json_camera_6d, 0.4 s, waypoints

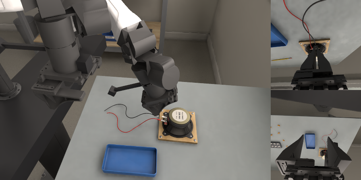R -180 8 472, 1 72 69, 20 -68 70, 75. L 63 73 636, 45 67 59, 13 -70 70, 3. Camera 1359, -2 -70 -71
{"right": {"position": [-0.180, 0.008, 0.472], "rotation": [-0.981, -0.127, 0.149, 0.196, -0.682, 0.705], "gripper": 0.075}, "left": {"position": [0.063, 0.073, 0.636], "rotation": [-0.883, 0.237, 0.406, 0.132, -0.703, 0.699], "gripper": 0.003}}

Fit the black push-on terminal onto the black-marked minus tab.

{"right": {"position": [-0.180, 0.008, 0.472], "rotation": [-0.981, -0.127, 0.150, 0.196, -0.682, 0.705], "gripper": 0.075}, "left": {"position": [0.068, 0.072, 0.639], "rotation": [-0.884, 0.240, 0.402, 0.127, -0.704, 0.699], "gripper": 0.000}}
